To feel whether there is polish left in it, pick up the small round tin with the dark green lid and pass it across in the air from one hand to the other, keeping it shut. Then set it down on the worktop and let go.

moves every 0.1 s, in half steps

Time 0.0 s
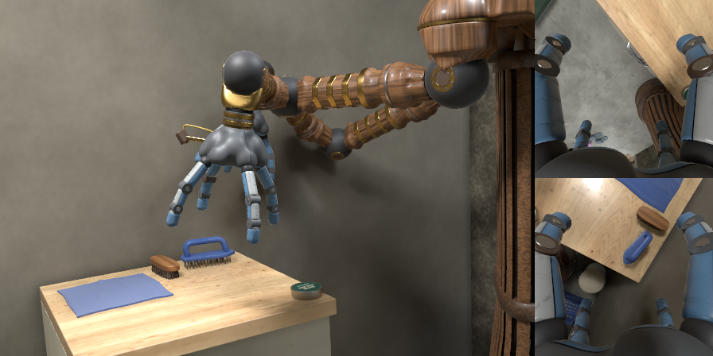C507 R473541663470593481471510595195t500390679i609500679m500609679r391500679e556533738 L477550528481598504449486585196t500610679i610500679m500390679r390500679e513492625

R503498500 L503498500t500499500i499500500m500501500r501500500
R502498497499496502500t500506500i494500500m500494500r506500500 L507502505t500494500i494500500m500506500r506500500
R502500497500492503500t500512500i489500500m500489500r511500500e505492511 L511506512t500488500i488500500m500512500r512500500
R505502496501488506500t500511500i489500500m500489500r511500500e508478523 L517510524500498497500t500489500i488500500m500512500r512500500
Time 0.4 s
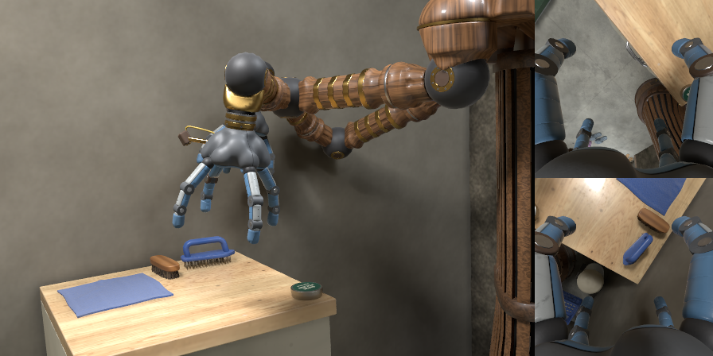C507 R473541663469593480467510594181t500400679i601500679m500601679r399500679e556533738 L478551529481598504448486585181t500600679i600500679m500400679r400500679e514493626

R506500495500482507500t500508500i489500500m500489500r511500500e511482522 L525514534t500492500i489500500m500511500r511500500
R507502493500474507500t500505500i489500500m500489500r511500500e512500514 L531518546t500495500i489500500m500511500r511500500
R508504496500470510500t500505500i489500500m500489500r511500500e515508510 L537524555502498501500t500495500i489500500m500511500r511500500
R507506493499468512500t500506500i489500500m500489500r511500500 L541528563503498502500t500494500i489500500m500511500r511500500
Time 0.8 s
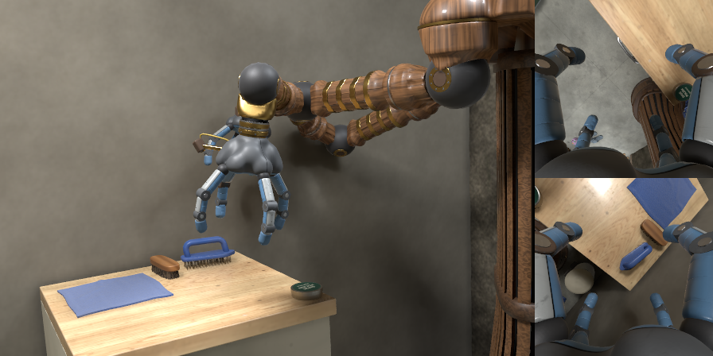C507 R474542660468591474448506585160t500408679i587500679m500587679r413500679e559531742 L485556540481598505447486584159t500592679i587500679m500414679r414500679e523496635

R506506495499468512500t500507500i489500500m500489500r511500500 L543528564504498505500t500492500i489500500m500511500r511500500
R507506493498466510500t500508500i489500500m500489500r511500500 L542528566505498506500t500492500i489500500m500511500r511500500
R502498501500500500500t500508500i489500500m500489500r511500500 L495494489498500499500t500491500i488500500m500512500r511500500
Rt500509500i489500500m500489500r511500500 Lt500491500i488500500m500512500r512500500
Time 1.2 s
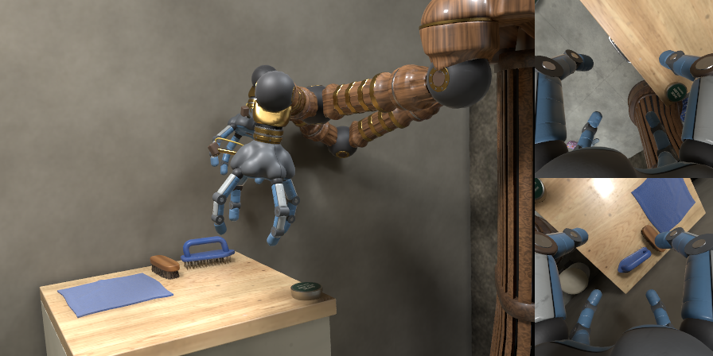C507 R475542660467590471443505582136t500418679i574500679m500574679r426500679e560532743 L488558544479598504446485583135t500581679i573500679m500427679r427500679e532499642

Rt500509500i489500500m500489500r511500500 Lt500491500i495500500m500505500r505500500
R500500500t500509500i488500500m500488500r512500500 Lt500491500i495500500m500505500r505500500
Rt500509500i495500500m500495500r505500500 Lt500491500
R502500501t500510500i495500500m500495500r505500500 L502498501t500500499
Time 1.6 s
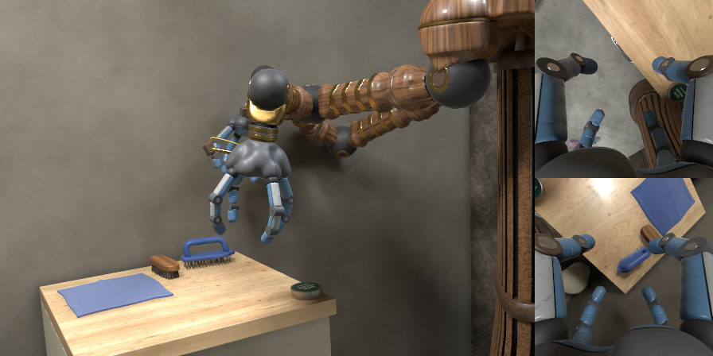C507 R474542660467590472443505582115t500428679i563500679m500563679r437500679e560532743 L488558544480598505447485583119t500571679i567500679m500433679r433500679e529498640

R502500501t500512500 Lt500493499i487500498m500513498r514500498
Rt500503499i493500499m500493499r507500499 L502498501t500497500i499500500m500501500r501500500
Rt500510498i481500496m500481496r519500496 Lt500494500i495500499m500505499r505500499
Rt500502499i498500499m500498499r502500499 Lt500499501i506500501m500494501r494500501
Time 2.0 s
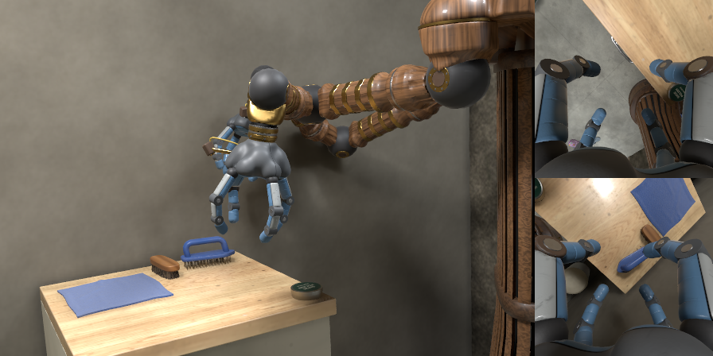C507 R474542660467590472443505582090t500441678i550500677m500550677r450500677e560532743 L487558544480598505447485583107t500566679i561500678m500439678r439500678e529498640

R503498500t500502501i506500501m500506501r494500501e495522482
Rt500499501i510500502m500510502r490500502e494544464
Re492550455
Re491546454
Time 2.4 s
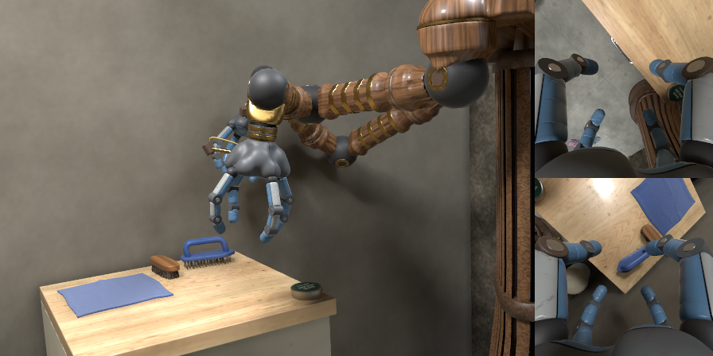C507 R474542661468590471443506582099t500440679i559500679m500559679r441500679e559540737 L487558545480598504447485583112t500566679i565500679m500435679r435500679e529498640

R503498495502500501500e492544453 L503500495
Re490540451
Re492532460
hold
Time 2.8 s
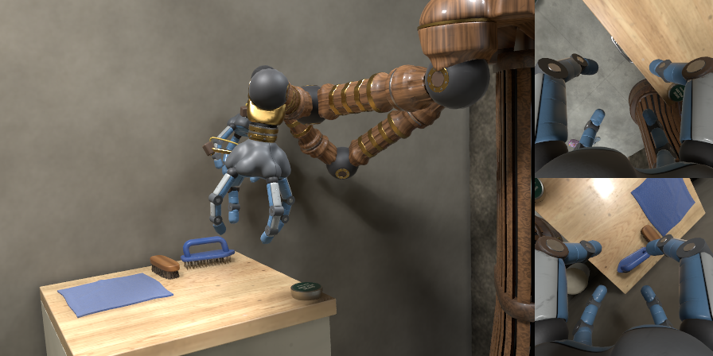C507 R474542660467590471442505582099t500440679i559500679m500559679r441500679e558549728 L487558544480598505447485583112t500566679i566500679m500434679r435500679e529498640

L501498498
hold
hold
R500504493500494503500 L509504509
R499510487498486506500e512500514 L515508520501500498500
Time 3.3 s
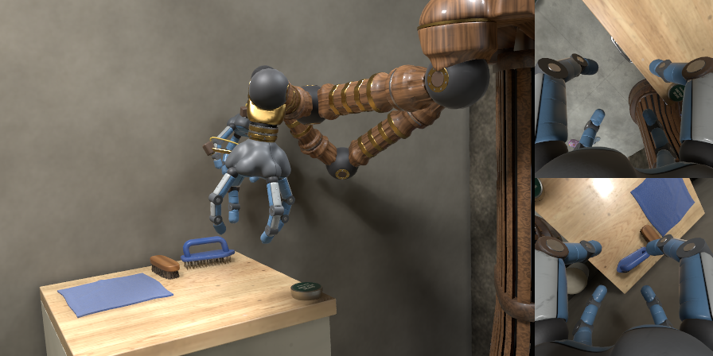C507 R474542660467590471441505581099t500440679i559500679m500559679r441500679e558549727 L488558545480598505447485583112t500566679i566500679m500434679r435500679e530499641

R500516483498476510500e520498527 L523514531501500496500
R499520480495470514500e524498532 L527518541
R499522477494468515500e524500529 L535524554500498497500
R497522476494466515500e523508516 L541528563
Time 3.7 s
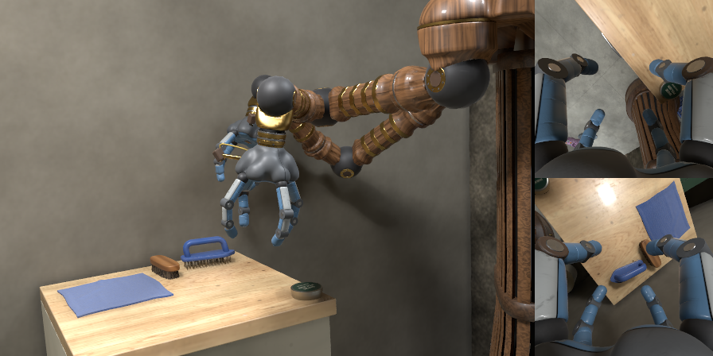C507 R473546656466587463428501569099t500440679i560500679m500559679r440500679e563549733 L492561552482598505446486583112t500566679i566500679m500434679r435500679e540501648

R497522476495466514500 L543532564503498500500
R498522474495468514500 L544534563504498501500
R495522472494468515500 L542536562e592506540
R495520472494468515500 L542538562501498498500
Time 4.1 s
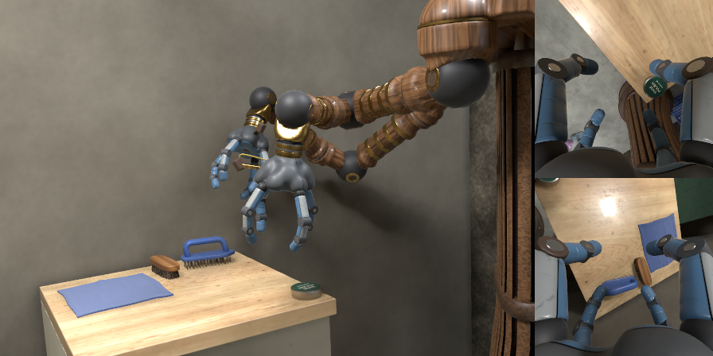C507 R472552650468581450411494546099t500440679i560500679m500559679r440500679e566553733 L503570569482598506445485582112t500566679i566500679m500434679r435500679e561504658

R497520473497468515500 L542540562501498496500
R498520472497468515500 L539542559499498494500
R496520470495468514500e502520480 L536546557500498493500
R496520470495468514500e499518477 L535550554500498490500
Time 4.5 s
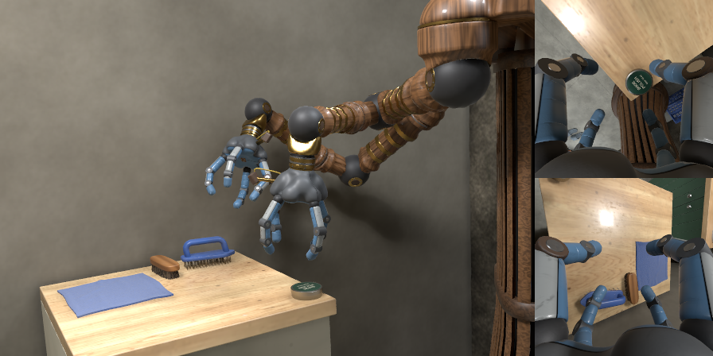C507 R471556644474576441404485523099t500440679i560500679m500559679r440500679e567557730 L511580582486599505442488581112t500566679i566500679m500434679r435500679e581506663

R495518469497468515500 L529550545498498489500
R496516470495468514500 L522548535496500488500
R497514473496472512500 L516544523496500488500
R497512476498478510500 L510540514496500488500
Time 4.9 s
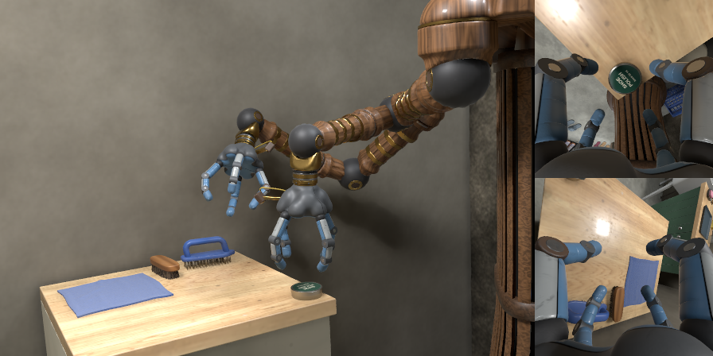C507 R470560638481572433403475501099t500440679i560500679m500559679r440500679e566558726 L516590591495600502441495580112t500566679i566500679m500434679r435500679e591508664

R498506482497484508500 L505530506497500490500
R500504486498488506500 L504522501497500493500
L503510500
hold
